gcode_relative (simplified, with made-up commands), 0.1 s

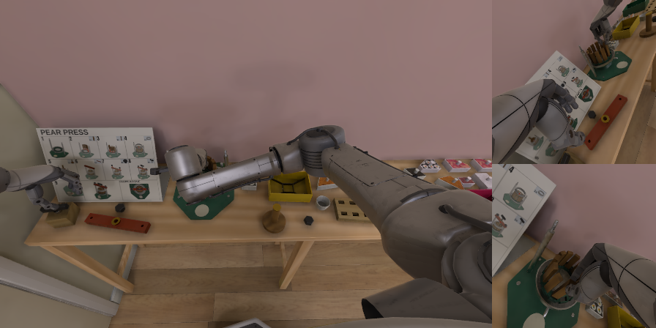R 643 21 1003, 7 -2 -100, 96 -26 7, 0, tips 17 38 133, 18 59 135, 7 49 67, -11 47 60. L 606 402 1057, 0 0 -100, -72 70 0, 48, tips 13 -18 134, 24 -83 136, 6 -83 135, -11 -84 131. Base. Head -15 48. Camera 133 -18 1598, 64 -17 -75, -26 -97 0

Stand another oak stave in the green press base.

T1 G91 G1 X0.5 Y0.0 Z-2.1
T2 G91 G1 X0.0 Y0.0 Z0.0 A0.0 B0.0 C0.0 S48.4
